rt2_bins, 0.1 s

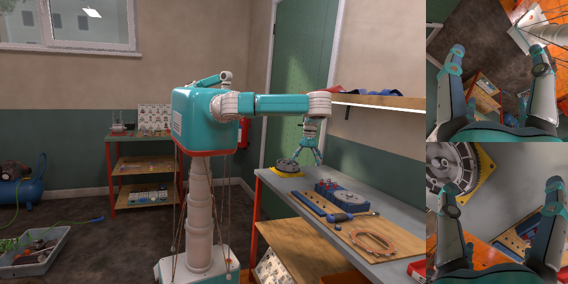R 495 -237 120, 0 0 -100, -13 -99 0, 126, tips 0 -80 119, 91 0 112, 0 90 112, -79 0 119. L 299 363 330, 0 0 -100, 0 -100 0, 126, tips 0 73 123, 73 0 123, 0 -73 123, -73 0 123. Base. Camera -366 -1096 482, 36 90 -24, 93 -36 3

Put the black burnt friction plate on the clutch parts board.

0 129 145 128 128 128 128 0 128 128 128 122 128 132 128 126 129 128 128 128 128 128 128 128 128 128 0 128 128 128 128 128 128 128 128 128 128 128 128 128 128 128
